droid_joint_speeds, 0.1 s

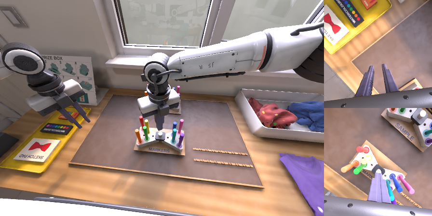R joints 108 4 -107 92 -72 74 53, 402 42 138, 0 1 -100, 50 -87 -1, 0. L joints 122 75 -120 117 98 -88 -80, 379 360 160, 0 0 -100, 87 -50 0, 25. Torso joints 318. Base. Camera 149 7 527, 68 7 -73, 9 -100 0

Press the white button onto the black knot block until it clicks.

[-0.17, -0.03, -0.15, 0.01, -0.18, -0.17, 0.05, 1.00, 0.00, 0.00, 0.00, 0.00, 0.00, 0.00, 0.00, 0.81, 0.000, 0.000, 0.000, 0.00]
